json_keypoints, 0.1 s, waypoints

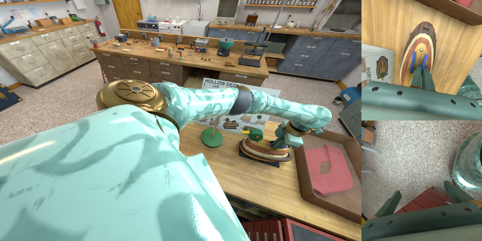R 16 -340 734, -37 -26 -89, 9 94 -31, 110. L 594 186 968, 0 1 -100, -65 -76 -1, 5. Base. Head 69 48. Camera 62 73 1482, 24 62 -75, 93 -36 0
{"right": {"points": [60.4, -309.3, 841.3, 9.8, -401.9, 754.8, 21.8, -279.1, 714.0]}, "left": {"points": [594.0, 184.5, 1087.8, 585.5, 176.4, 967.8, 601.5, 195.4, 967.9]}, "base": [0.0, 0.0, 0.000], "head": [1.207, 0.845]}

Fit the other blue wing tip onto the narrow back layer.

{"right": {"points": [59.6, -309.6, 841.5, 9.5, -401.9, 754.4, 21.8, -279.0, 713.9]}, "left": {"points": [594.1, 185.1, 1087.2, 582.1, 172.1, 967.2, 604.5, 198.7, 967.1]}, "base": [-0.3, -0.1, 0.000], "head": [1.196, 0.847]}
